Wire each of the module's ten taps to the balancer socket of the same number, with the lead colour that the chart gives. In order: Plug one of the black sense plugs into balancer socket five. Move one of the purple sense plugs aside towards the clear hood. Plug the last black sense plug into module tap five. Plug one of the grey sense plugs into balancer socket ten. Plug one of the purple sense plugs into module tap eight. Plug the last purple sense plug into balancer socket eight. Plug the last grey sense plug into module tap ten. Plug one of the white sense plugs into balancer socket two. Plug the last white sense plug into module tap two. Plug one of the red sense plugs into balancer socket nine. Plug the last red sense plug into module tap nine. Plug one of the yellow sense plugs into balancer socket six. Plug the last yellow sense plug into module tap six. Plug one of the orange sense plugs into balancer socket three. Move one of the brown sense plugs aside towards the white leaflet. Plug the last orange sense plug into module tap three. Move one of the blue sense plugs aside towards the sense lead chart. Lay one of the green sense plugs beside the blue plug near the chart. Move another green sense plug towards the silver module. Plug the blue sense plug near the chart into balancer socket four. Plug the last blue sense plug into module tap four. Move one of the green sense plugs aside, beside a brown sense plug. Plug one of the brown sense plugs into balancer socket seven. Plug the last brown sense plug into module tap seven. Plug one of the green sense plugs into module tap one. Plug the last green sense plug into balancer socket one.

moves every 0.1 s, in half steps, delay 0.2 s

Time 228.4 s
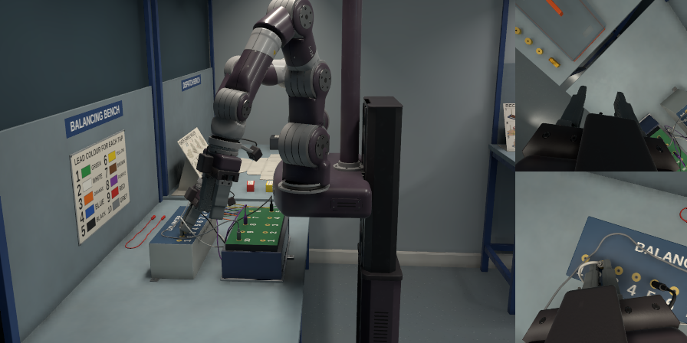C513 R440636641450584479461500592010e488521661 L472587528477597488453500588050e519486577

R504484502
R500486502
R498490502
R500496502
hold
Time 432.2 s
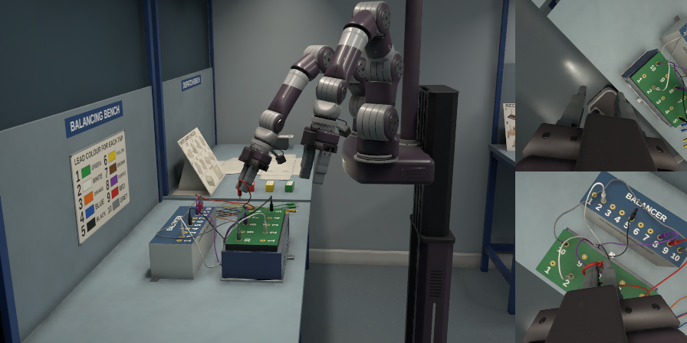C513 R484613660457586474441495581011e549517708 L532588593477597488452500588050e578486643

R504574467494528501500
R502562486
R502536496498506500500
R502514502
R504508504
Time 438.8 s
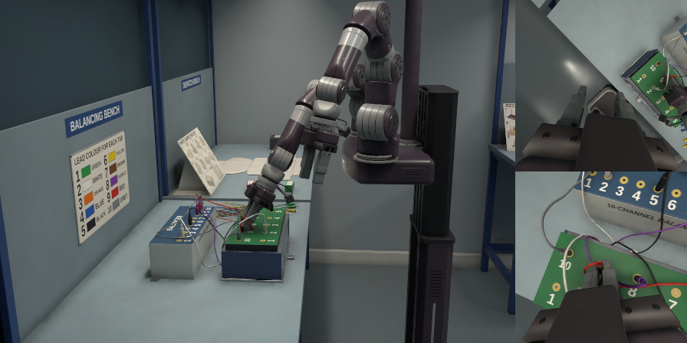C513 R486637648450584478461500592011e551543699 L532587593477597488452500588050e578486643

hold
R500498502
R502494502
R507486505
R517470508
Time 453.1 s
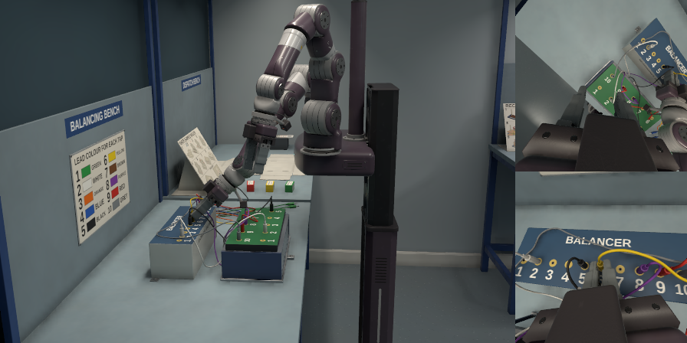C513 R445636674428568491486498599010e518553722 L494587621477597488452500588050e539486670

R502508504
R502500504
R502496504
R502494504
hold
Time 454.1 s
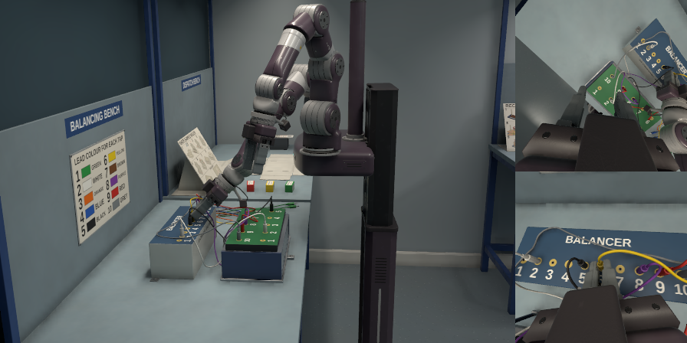C513 R445636674429570491486498599013e518552722 L493587621477597488452500588050e539486670

R506490503
R517478504500498500500
R537450508500494500500
R556422512500492500500
R564394517504492498500
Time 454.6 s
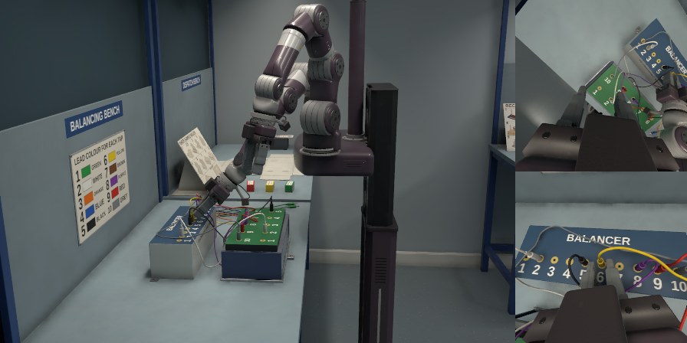C513 R447634674429570491485498599019e519550722 L493588621477597488452500588050e539486670

R559384528509494495500
R548400565517500490500
R536432605525506485500
R533470635530510481500
R535494649534512476500
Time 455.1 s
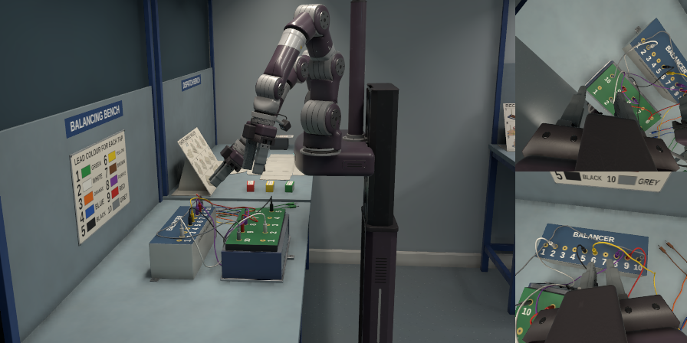C513 R461609684433573492480492598019e529525731 L494587621477597488452500588050e539486670

R541508654533514472500
R547510654535514468500
R557510651534516462500
R567510646532516458507
R578514640529518452500
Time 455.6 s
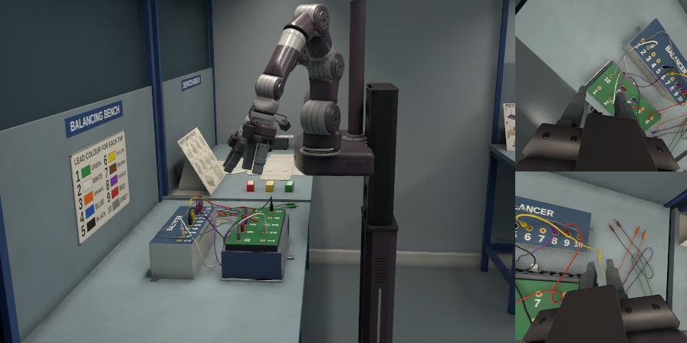C513 R471609722451585520484469594019e531510744 L493587621477597488452500588050e539486670

R585518633524518447508
R594528624518520442500
R601540611511522438507
R607558593505526435500
R607572575495530434509
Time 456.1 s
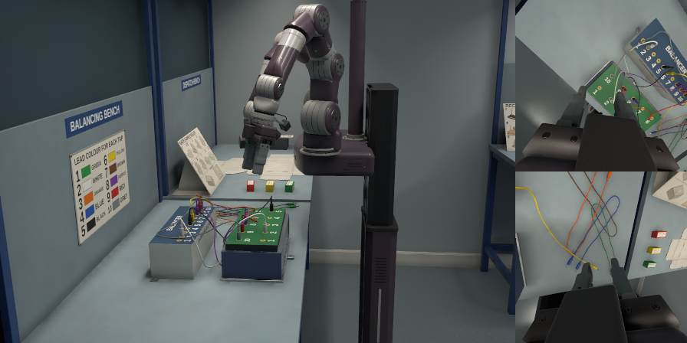C513 R489613752490591540481458589034e527504752 L493587621477597488452500588050e539486670

R603582559483536438500
R598586547476542444500
R591590540469552453500
R582590535464562466500
R568586531467566477500
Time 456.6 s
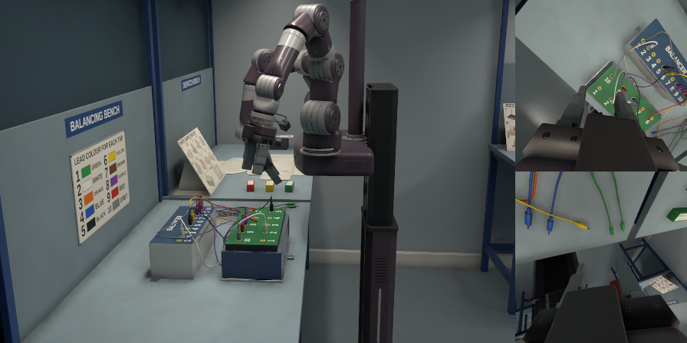C513 R516632771550582527488476596050e507519761 L493587621477597488452500588050e539486670

R553580526475564489500
R534564518483546496500
R517544510494524501500
R504522504
hold
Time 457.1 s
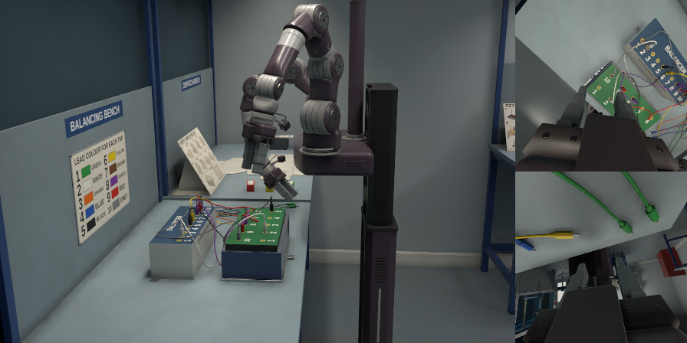C513 R532655779566570472539501592050e497545793 L493587622477597488452500588050e539486670

hold
hold
R498498500500490500500
R496494498500476500500
R491490495500454500500
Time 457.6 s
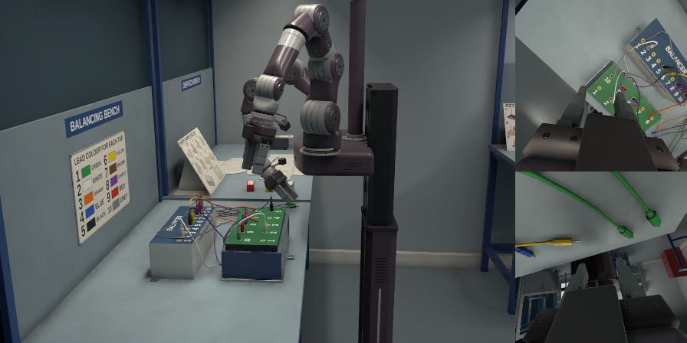C513 R532657779565571472540500592050e497547794 L493587621477597488452500588050e539486670

R487486491500434500500
R483484490500418500500
R481484490500410500500
R477486489500406500500
R472490485498406500500
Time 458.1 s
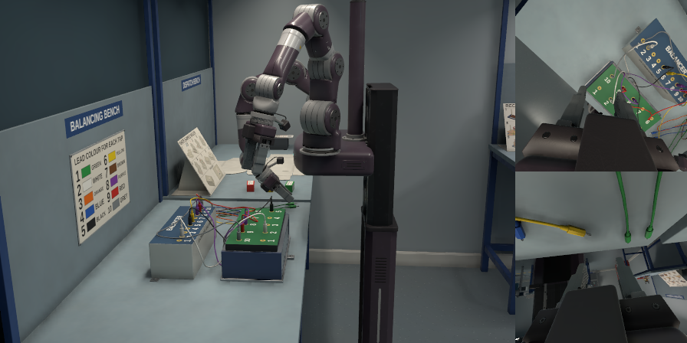C513 R528654777570571510487500599050e494545775 L493587621477597487452500588050e539486670

R463498476498420500500
R458506470500438500500
R471520479500464500500
R489528493
R498520502
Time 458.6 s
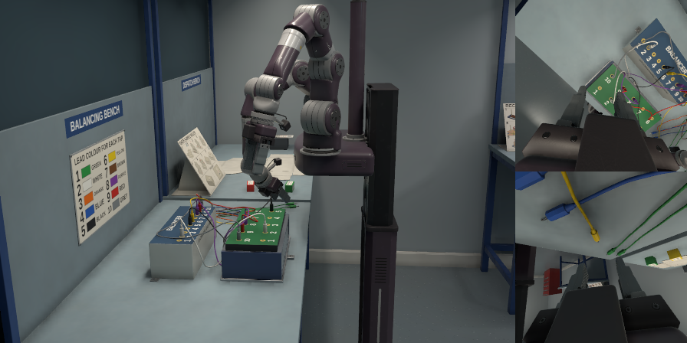C513 R519653770547571553426500567050e500544746 L493587621477597488452500588050e539486670

R500508502
hold
R502500502500500500500
R502498502
R502500502500500500476
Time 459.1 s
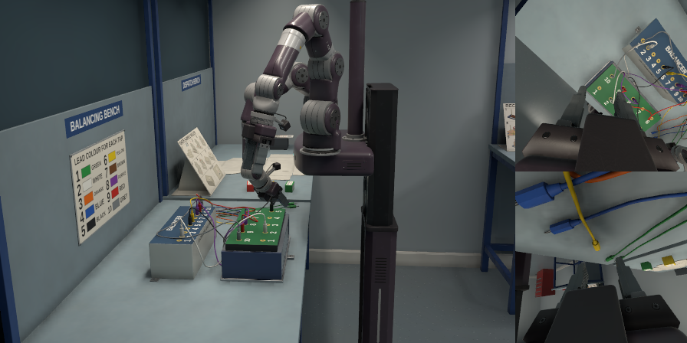C513 R518657770546571553424500565050e500548744 L493587621477597488452500588050e539486670

R502504502500496500500
R502510502502492498500
R502516502506482497500
R502522502509474495500
R502528502509472495500
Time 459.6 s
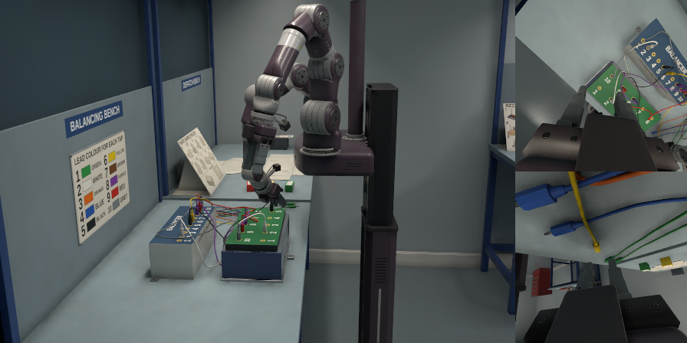C513 R519658770545570556422500562026e500549742 L493587621477597488452500588050e539486670

R502532502508476495500
R502528502504484498500
R502522502
R500514502
R500508502
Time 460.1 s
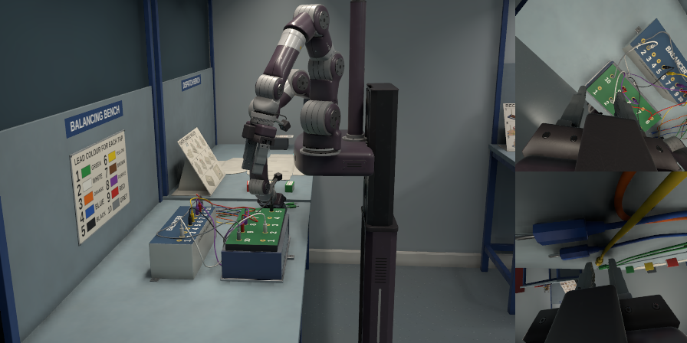C513 R519666770535564569411500546026e504560735 L493587621477597488452500588050e539486670

R500504502498500500474
hold
hold
hold
hold
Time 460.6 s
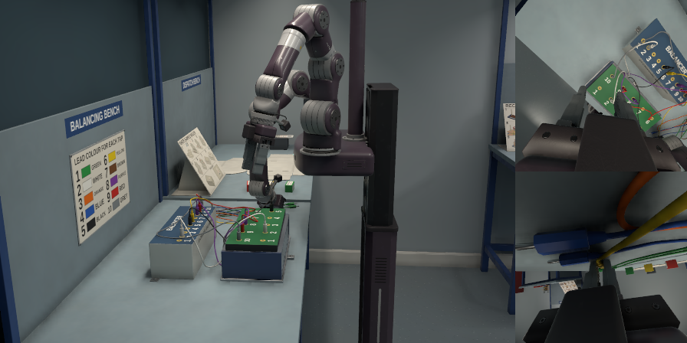C513 R519667770535564569411500546011e504561735 L493588621477597488452500588050e539486670

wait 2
R502498502
R502488500498502500500
R504460485494508503500
R504432463489516507500
R507414435480534516500
R505410415470552523500
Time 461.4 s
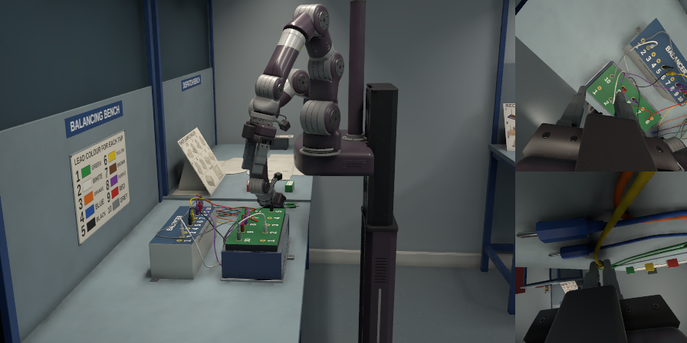C513 R519665769536565568411500546011e504557735 L493587621477597488452500588050e539486670

R490412409463560532500
R468418411460560539500
R437426423455542549500
R410432434453522562500
R394438437453512568500
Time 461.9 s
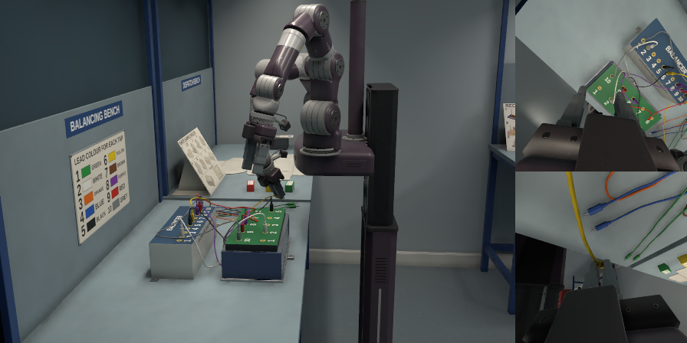C513 R516642748536588530438498579011e511524742 L493587621477597488452500588050e539486670

R386444434453508570500
R378450431455504569500
R379456429457500565500
R404464430464488552500
R438470428470470542500
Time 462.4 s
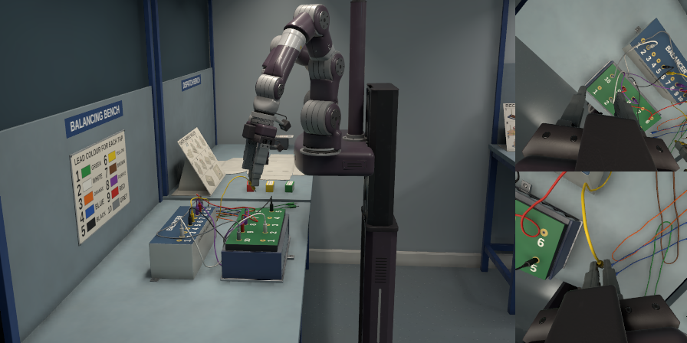C513 R489626730482598488449501586011e524507753 L494587621477597488452500588050e539486670

R482476426479448529500
R519480419484430520500
R547484412485416514500
R561494415485410512500
R566532446488424501500
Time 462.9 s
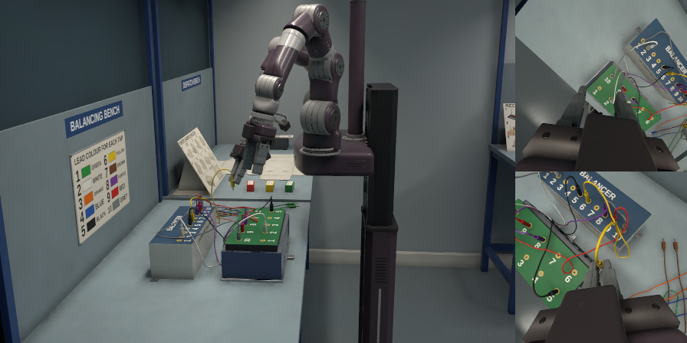C513 R477619711462581455423499564011e522508752 L493587621477597488452500588050e539486670

R564568483495444491500
R545566503499470488500
R521540506501488492500
R507520505
R504510504
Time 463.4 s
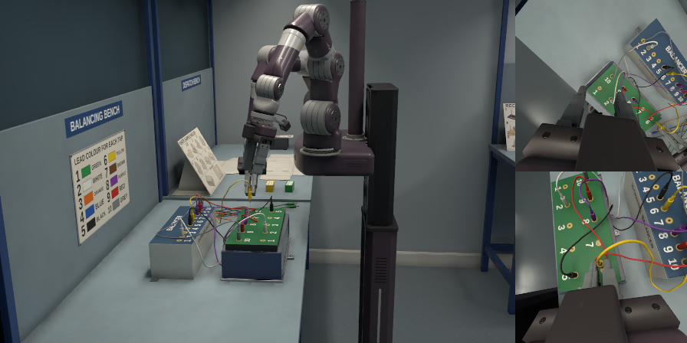C513 R491627699493577436401503513011e512517747 L493587621477597488452500588050e539486670

hold
hold
hold
R498504504500500502500
R497510508498500504500
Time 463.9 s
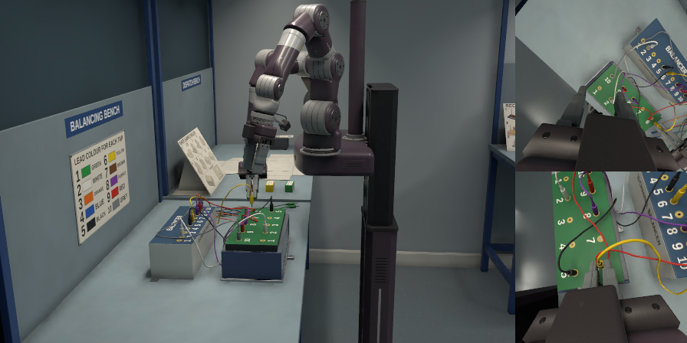C513 R491630699495577437401504512011e510519746 L493587621477597488452500588050e539486670

R497512508498500504500
R499510506498500504500
R498508502
R500506498
R500504498
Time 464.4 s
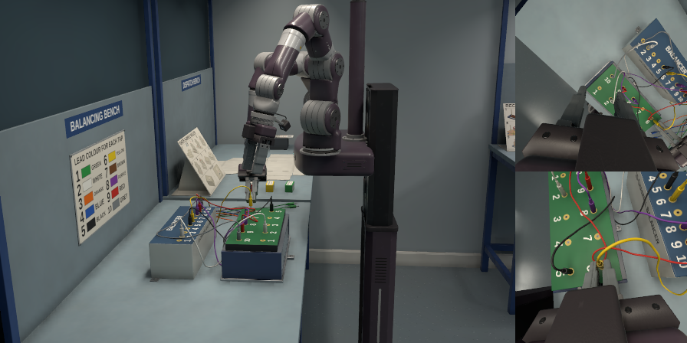C513 R491633700493577436401501512011e509522747 L493587621477597488452500588050e539486670

R502504498
R502508500
R502512502
hold
hold
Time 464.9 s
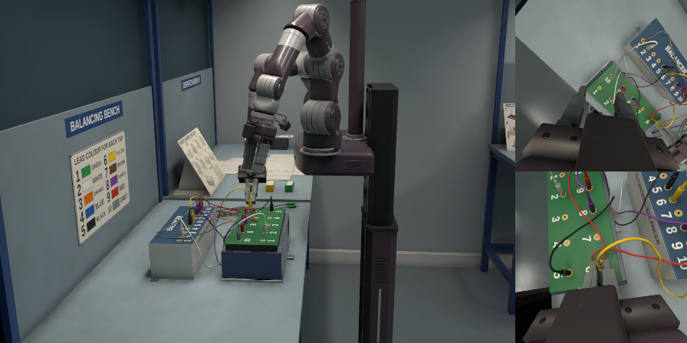C513 R490634699493576435401501512011e509523746 L494587621477597488452500588050e539486670

hold
R502506502
R502498502
R504496502
R504494502
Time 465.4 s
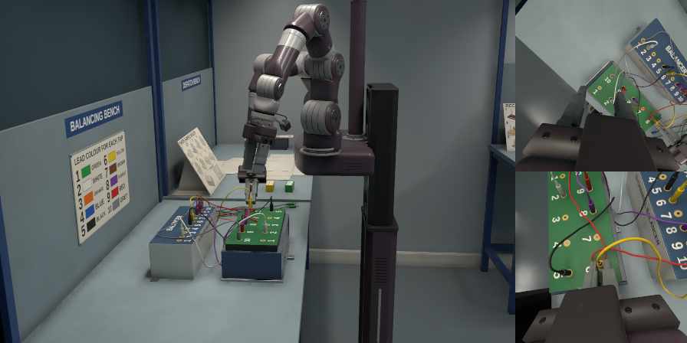C513 R490634699493576435401501512011e509523746 L494587621477597488452500588050e539486670

hold
R502496504
hold
hold
R500500500498500502500
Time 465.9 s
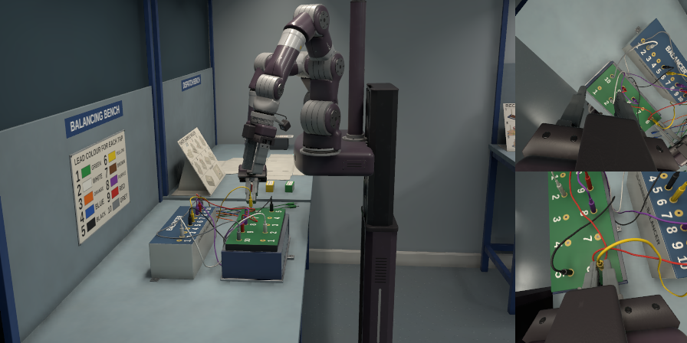C513 R491633699493577436401501512011e509522746 L493587621477597488452500588050e539486670

R500502500
R500504502
R500506502498500500500
R500508502
R502512502
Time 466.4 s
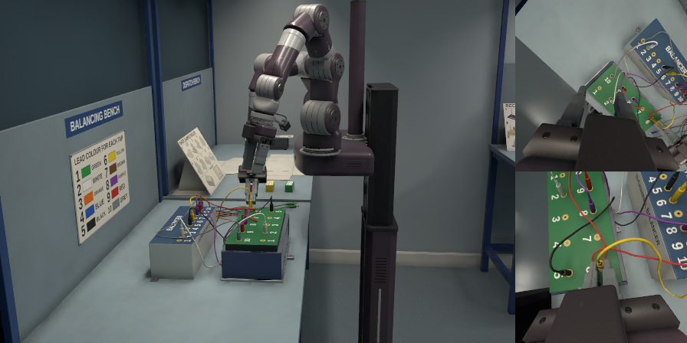C513 R490634699492576435401500512011e509523746 L493587621477597488452500588050e539486670

hold
hold
R500506502
R502502502
hold
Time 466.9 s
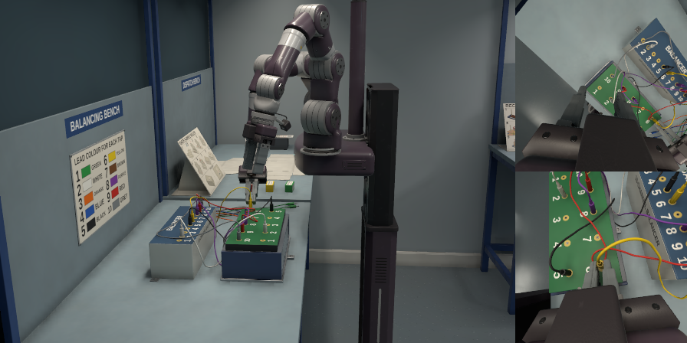C513 R490634699492575434401500512011e509524747 L494587621477597488452500588050e539486670

R502502504
R504502504
R505504506
hold
hold
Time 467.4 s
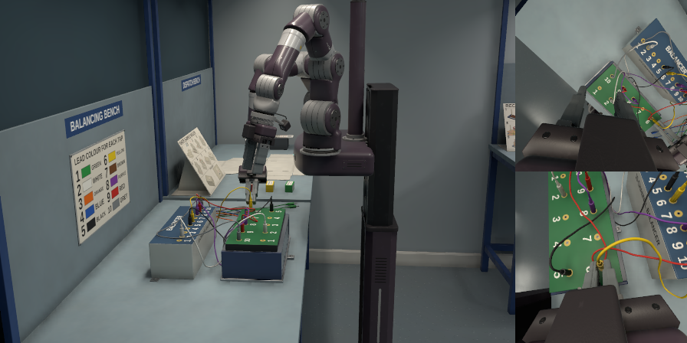C513 R491634700492576435401500512011e509523746 L493587621477597488452500588050e539486670

R502500502
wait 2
R502508502
R502516502
R502520502
R502520502
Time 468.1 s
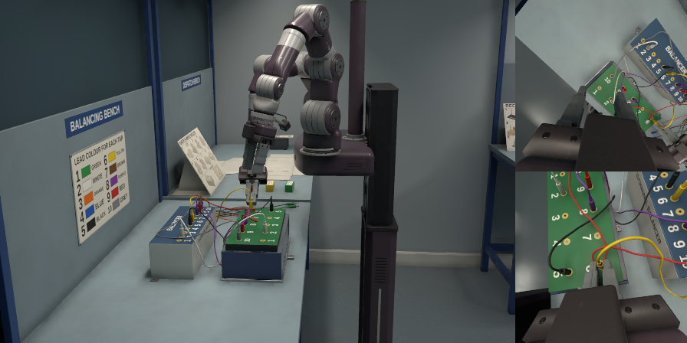C513 R491635700492575435401500512011e509524746 L493587621477597488452500588050e539486670

R502522502
R502522502e502518498 Le500498500
R502518502
hold
hold
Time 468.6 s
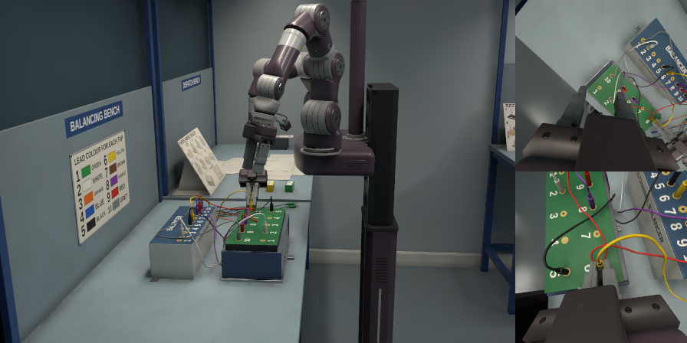C513 R491637700492574433401500512011e508527746 L494587621477597488452500588050e539486670

R502510502
R502502504
R502498504
R502496504
hold
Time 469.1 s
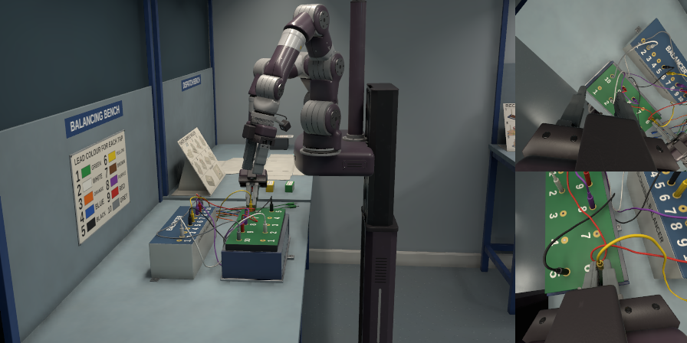C513 R491637700492575434401500512011e509527747 L493588621477597488452500588050e539486670

hold
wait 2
R502500504
R502504504500500500510
R502506504500500500508
hold
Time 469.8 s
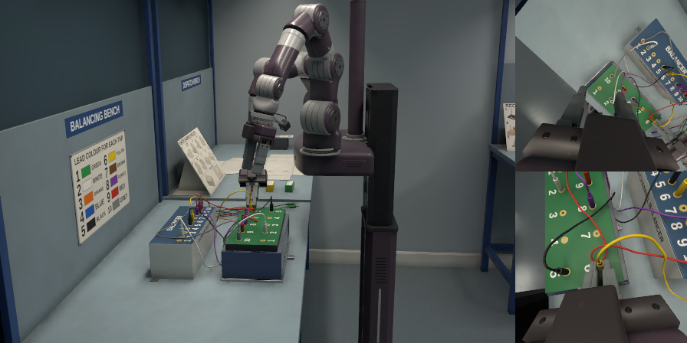C513 R491637700492575435401500512011e509526746 L493587621477597488452500588050e539486670

hold
R500496502
R501490506
R504478514500502500500
R506452532500508500500
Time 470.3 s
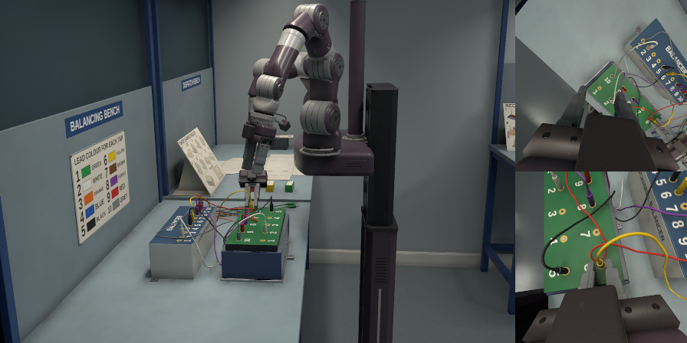C513 R491638700492576435401500512019e508527746 L493587621477597488452500588050e539486670

R510424549500514500500
R511398561502522500500
R509386563502532500500
R493398563504552498500
R473420563505574493500e582426533 Le500502500
